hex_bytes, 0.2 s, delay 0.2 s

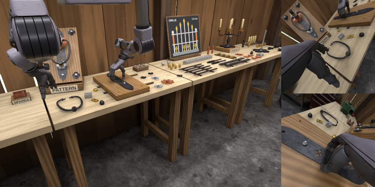R -167 451 1195, 6 100 -4, -84 3 -54, 55, tips 15 12 124, 24 81 125, 5 81 124, -14 82 122, -34 74 109. L -448 349 784, 0 100 0, 6 0 -100, 96, tips 15 12 123, 26 -105 124, 5 -106 125, -16 -106 122, -40 -102 103. Base. Camera 1323, -1 43 90, 100 3 0

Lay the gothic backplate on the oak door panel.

80980076580080080053580080080080080080080081F801800800800800800800800800800800800800000800800800800800800800800800800800800800800800800800800
